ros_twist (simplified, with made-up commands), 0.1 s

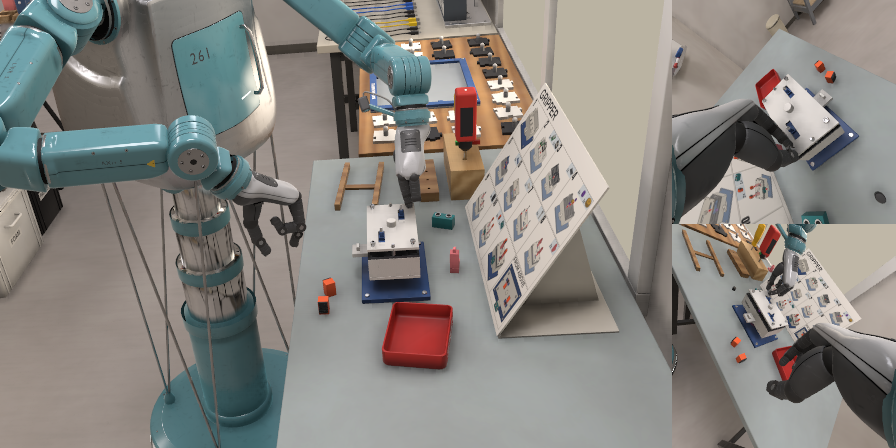R 410 -248 992, 0 0 -100, 57 82 0, 17, tips 15 24 124, 15 69 125, 7 44 74. L 470 66 921, -8 18 -98, -49 85 20, 0, tips 15 -35 124, 16 -54 126, 6 -44 70. Base. Camera 1039 -1012 1599, -49 71 -51, 85 52 -9

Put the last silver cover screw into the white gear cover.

right_twist: {linear: {x: 0.000, y: 0.000, z: 0.000}, angular: {x: 0.00, y: 0.00, z: 0.00}}
right_gripper: {position: 0.018}
right_thumb: {thumb_x: 0.000, thumb_y: 0.000, thumb_z: 0.000}
right_index: {index_x: 0.000, index_y: 0.000, index_z: 0.000}
right_middle: {middle_x: 0.000, middle_y: 0.000, middle_z: 0.000}
left_twist: {linear: {x: 0.000, y: 0.000, z: 0.000}, angular: {x: 0.00, y: 0.00, z: 0.00}}
left_gripper: {position: 0.002}
left_thumb: {thumb_x: -0.001, thumb_y: 0.009, thumb_z: 0.002}
left_index: {index_x: -0.005, index_y: -0.010, index_z: 0.000}
left_middle: {middle_x: 0.000, middle_y: 0.000, middle_z: 0.000}
cmd_vel: {linear: {x: 0.000, y: 0.000}, angular: {z: 0.00}}
